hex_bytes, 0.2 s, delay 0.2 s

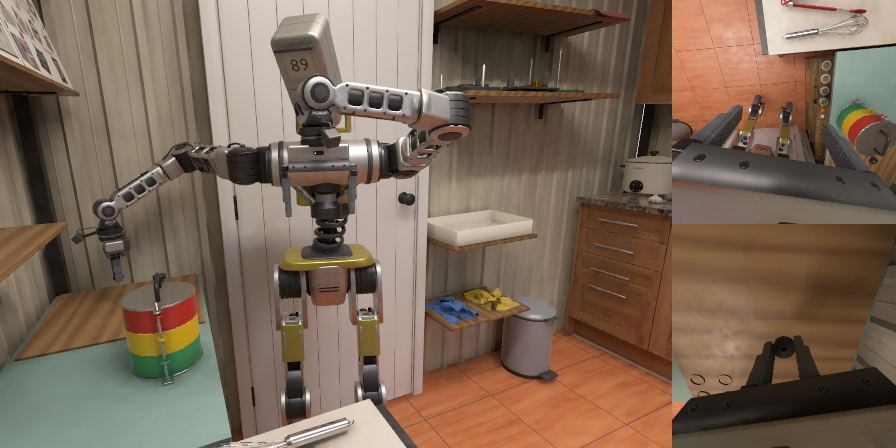R -685 407 1086, 0 100 1, -60 -1 80, 27. L -34 139 706, 0 100 0, -100 0 -9, 110. Base. Camera 503, -1 23 97, 100 3 0

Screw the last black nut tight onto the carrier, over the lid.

86B5D172B7F47E9571C73800800800800800800000800800800
